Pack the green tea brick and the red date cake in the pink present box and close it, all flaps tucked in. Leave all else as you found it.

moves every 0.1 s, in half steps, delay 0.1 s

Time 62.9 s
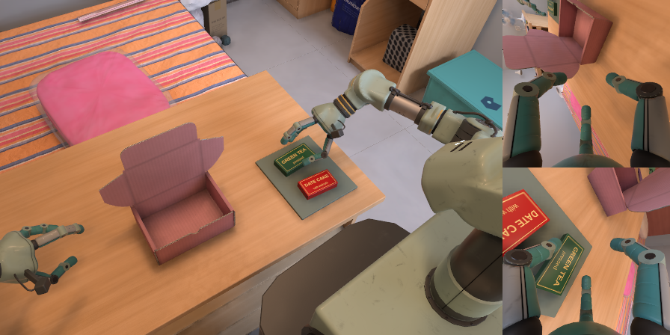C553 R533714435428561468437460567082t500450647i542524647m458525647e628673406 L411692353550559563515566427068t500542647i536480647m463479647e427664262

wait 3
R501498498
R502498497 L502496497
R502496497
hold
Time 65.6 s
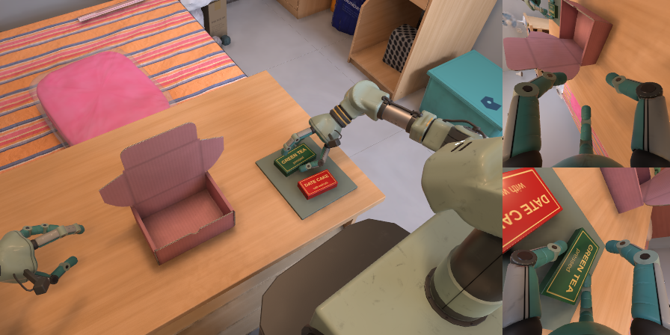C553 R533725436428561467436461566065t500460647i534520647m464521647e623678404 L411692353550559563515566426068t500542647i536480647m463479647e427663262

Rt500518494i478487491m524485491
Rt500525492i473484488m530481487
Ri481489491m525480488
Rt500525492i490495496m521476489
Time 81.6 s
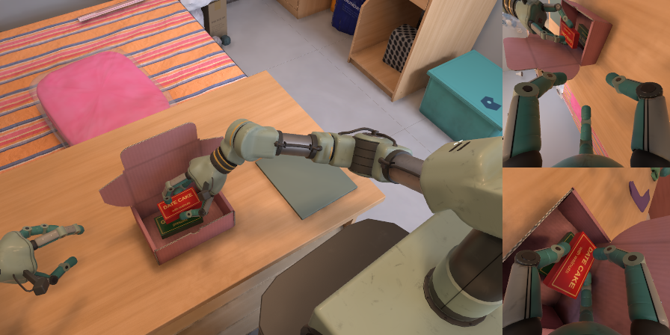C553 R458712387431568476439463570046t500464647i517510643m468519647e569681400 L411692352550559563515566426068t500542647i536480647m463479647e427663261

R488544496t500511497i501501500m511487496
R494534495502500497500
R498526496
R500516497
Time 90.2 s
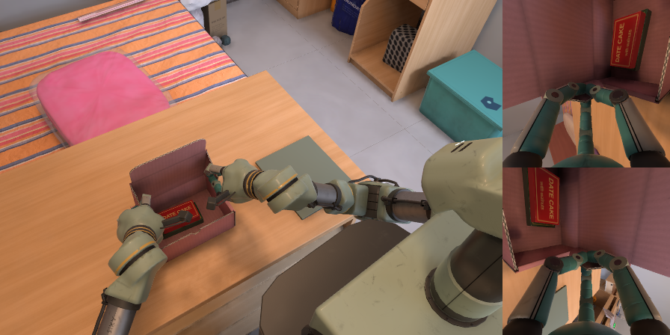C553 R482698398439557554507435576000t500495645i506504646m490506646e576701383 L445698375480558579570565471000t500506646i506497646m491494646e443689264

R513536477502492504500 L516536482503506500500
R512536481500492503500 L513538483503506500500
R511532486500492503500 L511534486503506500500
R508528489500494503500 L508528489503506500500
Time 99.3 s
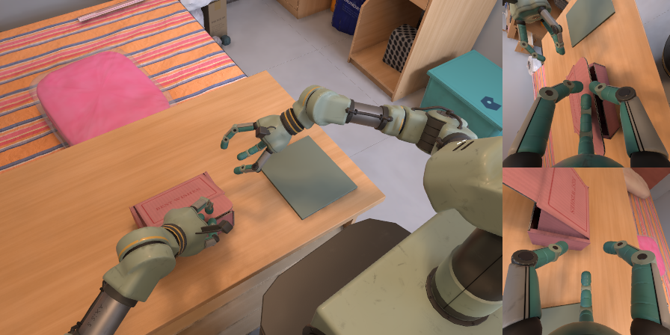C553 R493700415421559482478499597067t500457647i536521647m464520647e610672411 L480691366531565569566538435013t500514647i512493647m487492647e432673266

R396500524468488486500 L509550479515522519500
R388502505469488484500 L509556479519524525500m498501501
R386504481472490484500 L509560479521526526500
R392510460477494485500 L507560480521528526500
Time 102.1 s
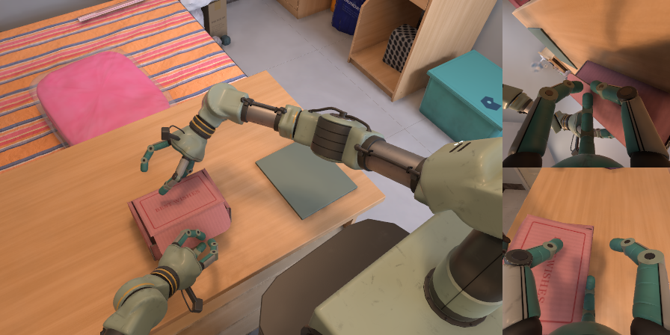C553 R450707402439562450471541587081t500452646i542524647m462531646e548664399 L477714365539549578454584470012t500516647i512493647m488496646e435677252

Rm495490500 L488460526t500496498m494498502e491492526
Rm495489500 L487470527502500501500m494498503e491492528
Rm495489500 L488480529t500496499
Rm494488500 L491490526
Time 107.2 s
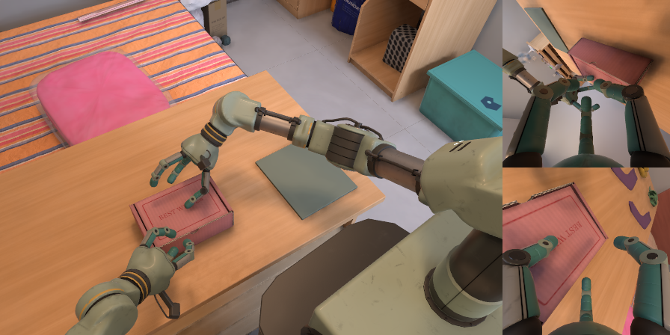C553 R457708398439561450425474560104t500437647i550529647m450529647e559672401 L463698355531553579462583459040t500529647i524486647m476486647e430659239

R560428530507502508500t500504500 L438458465494490498500t500527500i525486500m475486500
R581428536508502509500t500507501 L429454461495488496500
R597436541510502510500 L425456463495488496500
R601444539509502512500 L427462467495488496500
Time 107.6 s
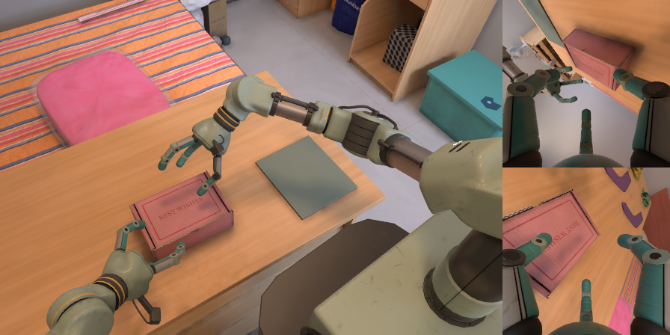C553 R465698403436561453427469560106t500437646i552530647m448530647e570669408 L454692349527555579466582454096t500557647i548473647m452472647e429651234

R593456533509502512500 L438468473495490496500
R575464527506502509500 L450476477496492499500
R546478515504500505500 L471484485
R521488506
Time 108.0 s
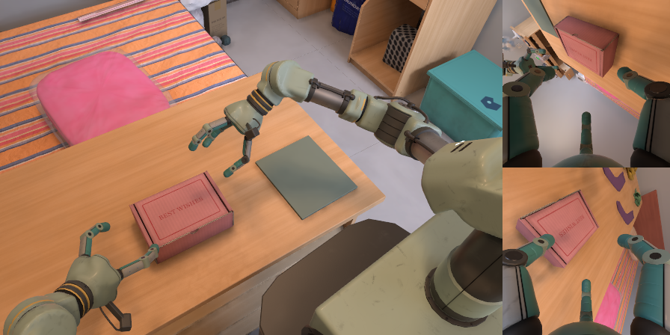C553 R481689410431559458430460559104t500440647i552530647m448530647e588668413 L441686344523557579471581450104t500560647i552471647m448470647e430643228

hold
hold
hold
hold
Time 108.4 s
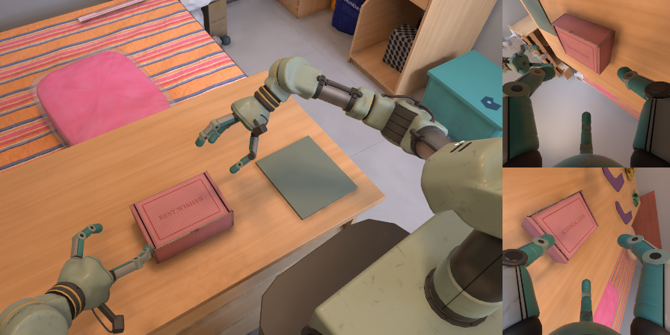C553 R483688411431559458430460559104t500440647i552530647m448530647e590668413 L440686343523558579471581449104t500560647i552471647m448470647e430642227

hold
hold
R504496501
hold
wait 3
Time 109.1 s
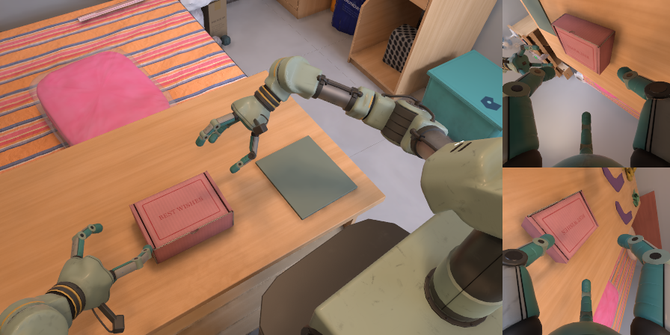C553 R484688411431559458430460559104t500440647i552530647m448530647e590668413 L440686343523558579471581449104t500560647i552471647m448470647e430642227

hold
R503498500
hold
hold
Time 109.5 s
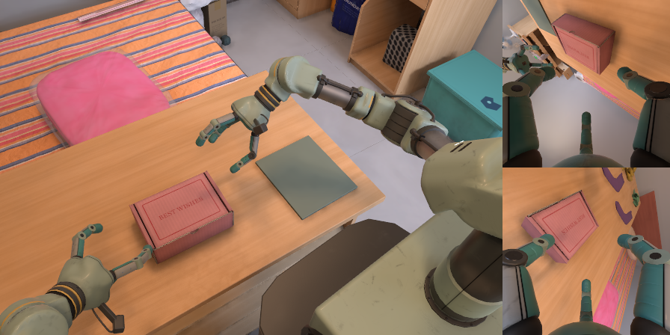C553 R484688411431559458430460559104t500440647i552530647m448530647e590668413 L440686343523558579471581449104t500560647i552471647m448470647e430642227

hold
hold
hold
hold
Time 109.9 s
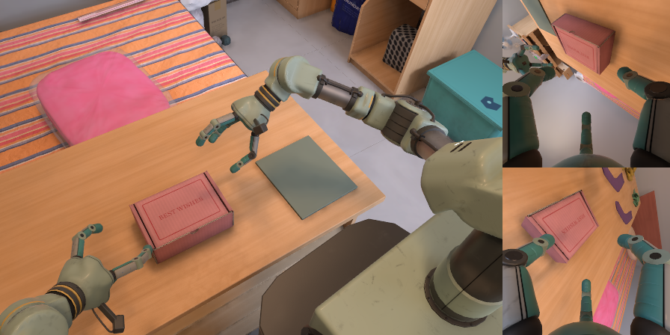C553 R484688411431559458430460559104t500440647i552530647m448530647e590668413 L440686343523558579471581449104t500560647i552471647m448470647e430642227

done
